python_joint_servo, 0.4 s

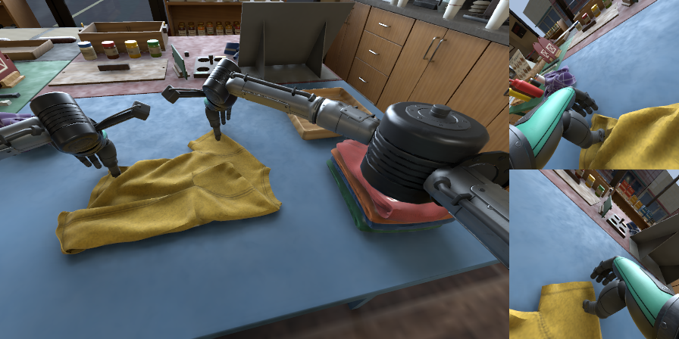R joints 100 6 -88 54 55 -58 48, 731 39 19, 7 1 -100, 98 17 7, 45, tips 15 17 124, 21 77 125, 4 77 125, -13 77 121, -28 79 109. L joints 91 59 -81 110 42 -86 85, 594 272 17, 5 3 -100, -84 -54 -6, 40, tips 14 -20 124, 21 -74 126, 4 -74 125, -13 -75 122, -27 -77 109. Torso joints 141. Base. Head -6 30. Camera 205 -9 379, 70 -9 -71, -10 -99 3
right.servo_j([1.745, 0.099, -1.538, 0.947, 0.965, -1.004, 0.837])
right.gripper.move(0.045)
right.move_thumb(0.015, 0.017, 0.124)
right.move_index(0.021, 0.077, 0.125)
right.move_middle(0.004, 0.077, 0.125)
right.move_ring(-0.013, 0.077, 0.121)
right.move_little(-0.028, 0.079, 0.109)
left.servo_j([1.597, 1.030, -1.407, 1.923, 0.737, -1.498, 1.488])
left.gripper.move(0.040)
left.move_thumb(0.014, -0.020, 0.124)
left.move_index(0.021, -0.074, 0.126)
left.move_middle(0.004, -0.074, 0.125)
left.move_ring(-0.013, -0.075, 0.122)
left.move_little(-0.027, -0.077, 0.109)
torso.move(0.141)
base.move(0.000, 0.000, 0.000)
head.move(-0.105, 0.521)

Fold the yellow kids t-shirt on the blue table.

right.servo_j([1.739, 0.093, -1.539, 0.935, 0.962, -0.996, 0.835])
right.move_ring(-0.013, 0.078, 0.122)
right.move_little(-0.028, 0.080, 0.109)
left.servo_j([1.590, 1.028, -1.410, 1.916, 0.731, -1.488, 1.488])
left.move_thumb(0.015, -0.019, 0.125)
